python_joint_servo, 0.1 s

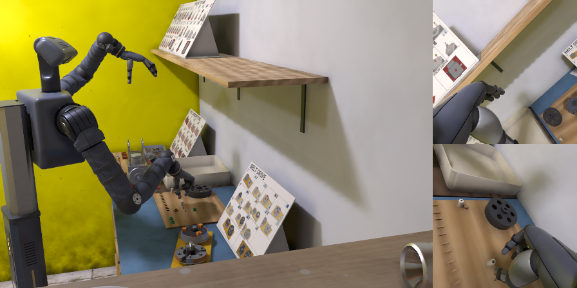R joints 19 20 -30 102 16 -73 19, 540 -126 864, 0 0 -100, 97 26 0, 13, tips 15 27 124, 15 66 125, 7 43 74, -10 40 66, -21 40 59. L joints 110 37 -60 113 80 -92 48, 470 71 1373, 25 -6 -97, -85 46 -24, 96, tips 15 12 123, 21 -106 124, 4 -106 125, -13 -107 122, -28 -104 102. Torso joints 770. Camera -460 -1789 1609, 56 79 -26, 81 -58 -1
right.servo_j([0.335, 0.349, -0.527, 1.788, 0.276, -1.272, 0.329])
right.gripper.move(0.013)
right.move_thumb(0.015, 0.027, 0.124)
right.move_index(0.015, 0.066, 0.125)
right.move_middle(0.007, 0.043, 0.074)
right.move_ring(-0.010, 0.040, 0.066)
right.move_little(-0.021, 0.040, 0.059)
left.servo_j([1.922, 0.637, -1.043, 1.969, 1.397, -1.604, 0.837])
left.gripper.move(0.096)
left.move_thumb(0.015, 0.012, 0.123)
left.move_index(0.021, -0.106, 0.124)
left.move_middle(0.004, -0.106, 0.125)
left.move_ring(-0.013, -0.107, 0.122)
left.move_little(-0.028, -0.104, 0.102)
torso.move(0.770)

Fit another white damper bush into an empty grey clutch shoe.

right.servo_j([0.319, 0.341, -0.535, 1.764, 0.258, -1.237, 0.331])
right.move_index(0.014, 0.066, 0.126)
right.move_ring(-0.010, 0.040, 0.065)
